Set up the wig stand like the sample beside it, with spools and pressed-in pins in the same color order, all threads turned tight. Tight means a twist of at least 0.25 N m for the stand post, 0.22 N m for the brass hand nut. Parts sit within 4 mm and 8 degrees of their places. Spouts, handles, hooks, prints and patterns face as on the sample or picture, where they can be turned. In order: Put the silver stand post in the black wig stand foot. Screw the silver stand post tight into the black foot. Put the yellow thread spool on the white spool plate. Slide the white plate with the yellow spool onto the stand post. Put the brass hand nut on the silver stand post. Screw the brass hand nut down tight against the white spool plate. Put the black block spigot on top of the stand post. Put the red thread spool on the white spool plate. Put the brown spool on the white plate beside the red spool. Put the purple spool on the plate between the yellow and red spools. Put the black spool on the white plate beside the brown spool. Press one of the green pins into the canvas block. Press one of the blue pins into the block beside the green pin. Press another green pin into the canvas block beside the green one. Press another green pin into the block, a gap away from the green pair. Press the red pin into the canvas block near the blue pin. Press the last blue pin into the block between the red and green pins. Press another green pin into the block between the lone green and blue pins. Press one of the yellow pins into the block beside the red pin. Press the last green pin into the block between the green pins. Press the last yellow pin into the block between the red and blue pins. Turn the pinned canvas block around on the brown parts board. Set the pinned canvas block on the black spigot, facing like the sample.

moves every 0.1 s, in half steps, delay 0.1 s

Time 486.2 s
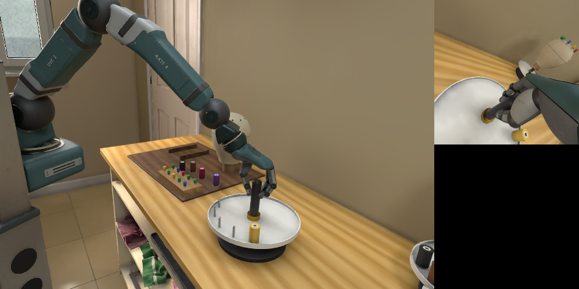C518 R532586425501600500598499483015t515530624i524560624m505561624e436478438

hold
hold
R499520504
R499510504
R501500504
R501492504
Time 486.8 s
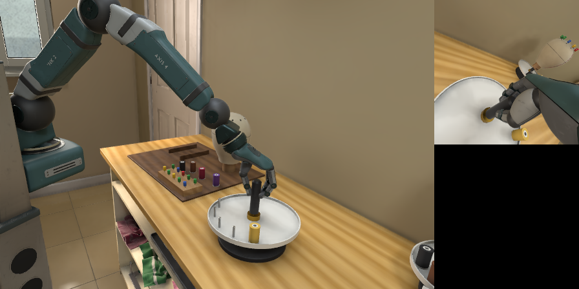C518 R532585425501600500598499482016t516531624i525561624m508562624e435478438

R501492504
R501492504
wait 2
Rt502519494i498492498m498491497
R501490504t500501500i500499500m500499500
Rt500498500i500502500m500502500
